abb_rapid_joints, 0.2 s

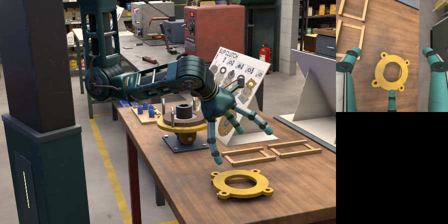R joints 69 -7 114 49 -95 63, 308 -277 125, 38 -39 -84, -70 -72 2, 148, tips 0 -84 152, 73 42 152, -73 42 152. Torso joints 824. Base. Camera -491 -984 529, 59 75 -29, 78 -63 -4
MoveAbsJ [69.0,-6.9,114.2,48.6,-94.9,62.6], vmax, fine, tool0;
g_MoveTo 147.8;
Set_thumb [0.0,-84.5,152.1];
Set_index [73.1,42.2,152.4];
Set_middle [-72.9,42.1,152.0];
Set_torso [823.9];
Set_base [0.0,0.0,0.0];

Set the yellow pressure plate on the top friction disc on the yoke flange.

MoveAbsJ [69.7,-0.8,107.0,45.7,-97.8,75.2], vmax, fine, tool0;
Set_index [72.5,41.7,152.3];
Set_middle [-73.2,41.7,152.0];
